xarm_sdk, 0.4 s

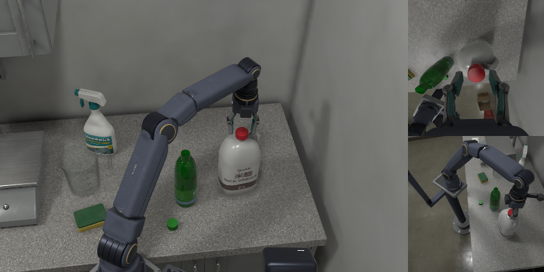R 614 -32 267, 0 1 -100, 62 -78 0, 55. Camera -325 -579 1372, 55 41 -73, 61 -79 2
arm.set_servo_cartesian([614.1, -32.2, 267.0, -179.9, -0.3, 38.4])
arm.set_gripper_position(486)

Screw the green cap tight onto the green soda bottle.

arm.set_servo_cartesian([591.3, -27.6, 306.4, -179.8, 0.2, 41.8])
arm.set_gripper_position(530)
